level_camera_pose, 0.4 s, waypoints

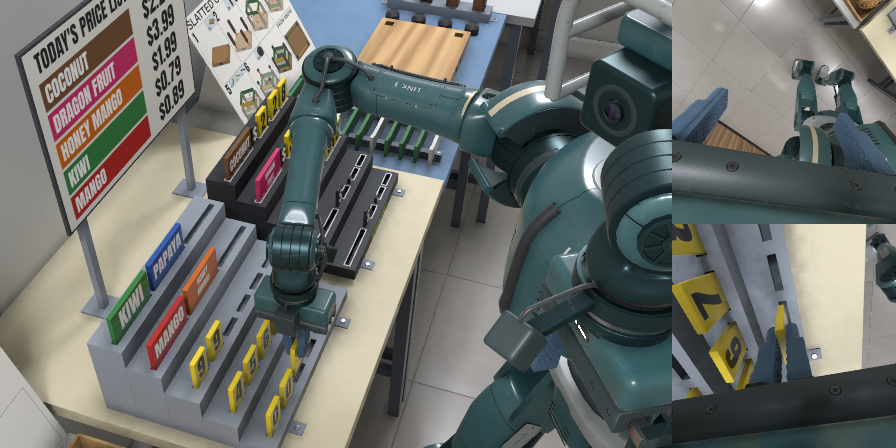R -49 944 769, 0 100 0, 95 0 -32, 7. L 182 482 327, 0 100 0, -21 0 98, 110. Base. Camera 1025, 1 67 74, 100 -1 0
R488736442500600500595500468007 L546621332500600500479500598110 B500500500

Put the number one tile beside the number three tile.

R489720457500600500595500469000
